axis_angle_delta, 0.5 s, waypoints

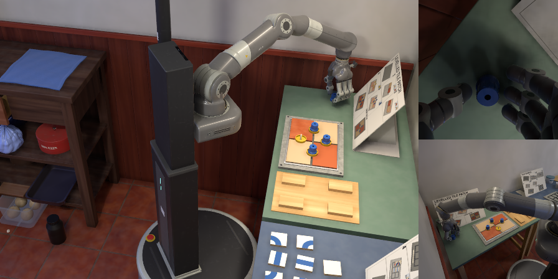R 776 142 34, 0 0 -100, 8 -100 0, 42, tips 0 -34 176, 30 32 178, 0 32 178, -30 31 178. Base. Camera -595 -1475 1390, 31 71 -63, 92 -40 1

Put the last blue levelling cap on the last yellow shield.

position: 0.0 0.0 -0.2; rotation: -0.08 -0.97 0.21 0.1; gripper: 3.4; thumb: 0.0 0.7 -0.1; index: 0.0 -0.5 0.0; middle: 0.0 -0.5 0.0; ring: 0.0 -0.4 0.0
